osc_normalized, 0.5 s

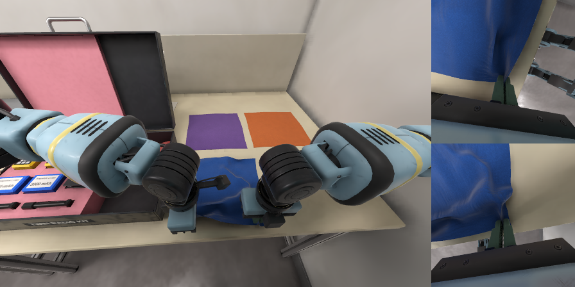R 346 -111 18, 0 1 -100, 6 -100 -1, 4. L 348 65 21, 1 0 -100, -100 -7 -1, 2. Base. Head 0 45. Camera 218 0 421, 71 0 -71, 0 -100 0

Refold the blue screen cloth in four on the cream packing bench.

[0.000, -0.050, -0.019, 0.000, -0.001, 0.014, 0.66, -0.026, 0.000, -0.011, 0.005, 0.000, -0.007, 0.66, 0.000, 0.000, 0.000, 0.000, 0.000]
